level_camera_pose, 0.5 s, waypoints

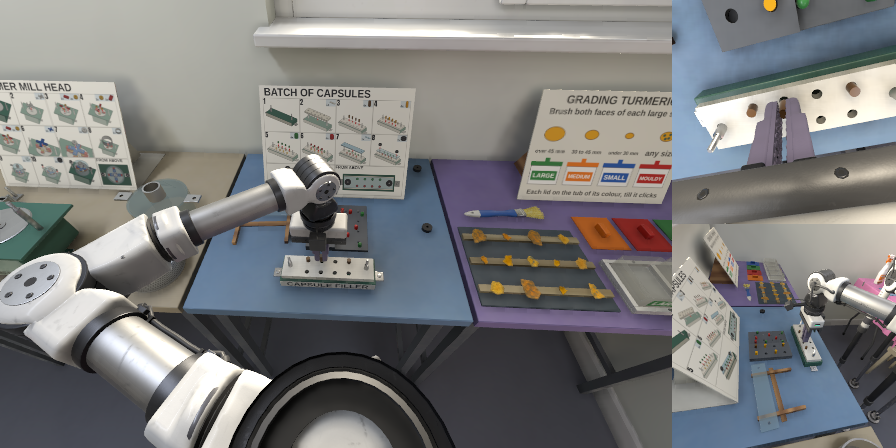R -34 530 363, 0 100 0, 100 0 -5, 6. Base. Camera 593, 0 76 65, 100 0 0
R492633341500600500600500495006 B500500500

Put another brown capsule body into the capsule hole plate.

R492636341500600500600500495021
